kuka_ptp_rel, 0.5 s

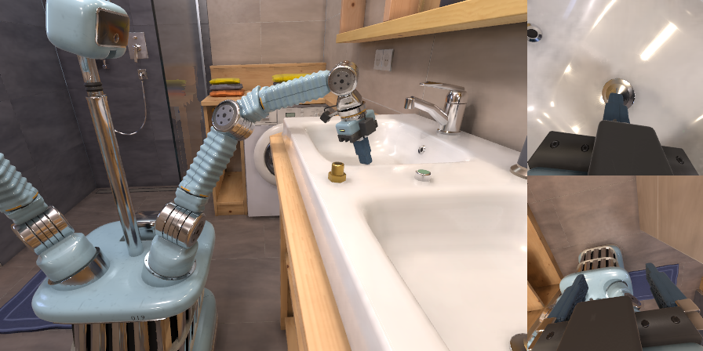R joints -47 13 -31 62 -14 112 12, 424 -203 946, 0 0 -100, 0 -100 0, 94. L joints -17 -20 -68 62 -40 87 -39, 71 731 882, 1 35 -94, 49 -82 -30, 0. Torso joints 250. Camera 771 445 1146, -92 1 -40, 2 100 -3

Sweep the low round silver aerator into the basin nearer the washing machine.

R: PTP_REL {A1 -0.01, A2 -0.04, A3 0.00, A4 0.09, A5 -0.01, A6 -0.06, A7 0.01}
L: PTP_REL {A1 0.90, A2 5.53, A3 5.69, A4 -12.24, A5 4.96, A6 6.86, A7 5.91}
